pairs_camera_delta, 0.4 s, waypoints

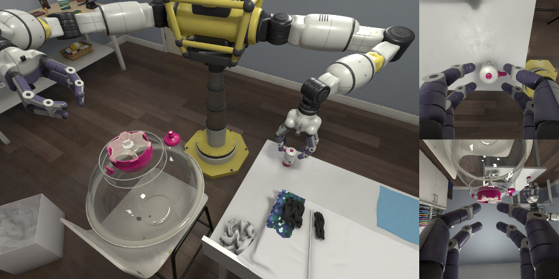R -463 -121 748, 78 62 9, 46 -66 59, 40, tips 29 -33 234, 29 33 234, -29 32 234, -29 -33 235. L 426 45 1165, -3 73 68, -86 -37 36, 72, tips 30 49 234, 29 -49 235, -29 -49 234, -29 49 234. Camera 1655, -2 -68 -74

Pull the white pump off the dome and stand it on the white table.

R: position x=+0 y=+0 z=-1 rotation rx=+0.5 ry=+0.2 rz=+0.6 grip=+1 thumb thumb_x=+0 thumb_y=+0 thumb_z=+1 index index_x=+0 index_y=+0 index_z=+0 middle middle_x=+0 middle_y=+1 middle_z=+0 ring ring_x=+0 ring_y=+0 ring_z=+0 | L: position x=-2 y=-46 z=-50 rotation rx=+0.4 ry=+0.1 rz=-0.2 grip=-1 thumb thumb_x=+0 thumb_y=+0 thumb_z=+0 index index_x=+0 index_y=+0 index_z=+0 middle middle_x=+0 middle_y=+0 middle_z=+0 ring ring_x=+0 ring_y=+0 ring_z=+0
